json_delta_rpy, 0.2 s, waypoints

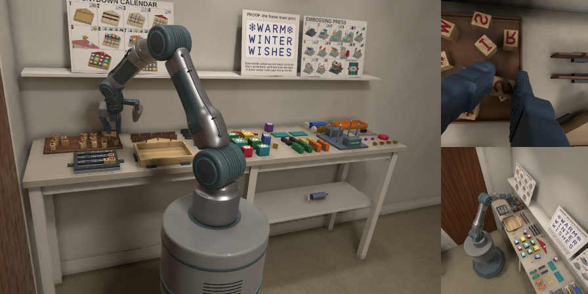R 581 352 68, 45 0 -89, -5 -100 -3, 23. Base. Camera -867 212 609, 90 -21 -38, -19 -98 9

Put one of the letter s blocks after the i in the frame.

{"arm": {"position": {"x": -60.0, "y": 10.4, "z": 3.8}, "rotation": {"roll": 0.0, "pitch": 4.0, "yaw": -17.5}, "grip": 0.20}}
